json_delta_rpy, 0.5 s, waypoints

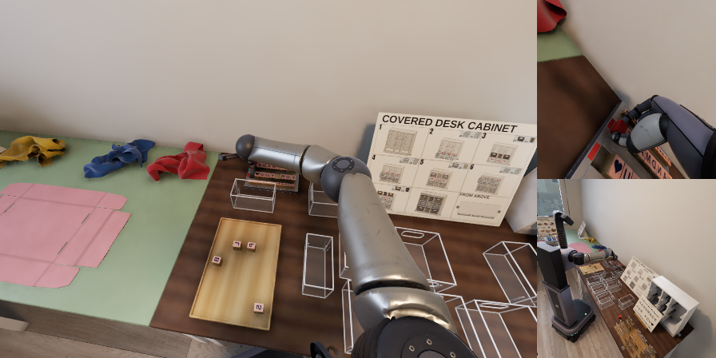R 681 -175 31, 3 -3 -100, 88 -47 4, 8, tips 13 26 104, 13 55 105, 6 38 53, -8 36 47. Base. Head -20 49. Camera 124 -28 612, 62 -22 -76, -34 -94 0

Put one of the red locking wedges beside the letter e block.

{"arm": {"position": {"x": 0.3, "y": 0.4, "z": 2.5}, "rotation": {"roll": 0.5, "pitch": -0.1, "yaw": -0.5}, "grip": 0.13, "thumb": {"thumb_x": 0.0, "thumb_y": -2.5, "thumb_z": 0.0}, "index": {"index_x": 0.3, "index_y": 2.2, "index_z": 0.0}, "middle": {"middle_x": 0.0, "middle_y": 0.0, "middle_z": -0.1}, "ring": {"ring_x": 0.0, "ring_y": 0.0, "ring_z": -0.1}}, "base": {"forward": 0.1, "left": 0.1, "turn_left": 0.0}, "head": {"pan": 0.1, "tilt": 0.0}}
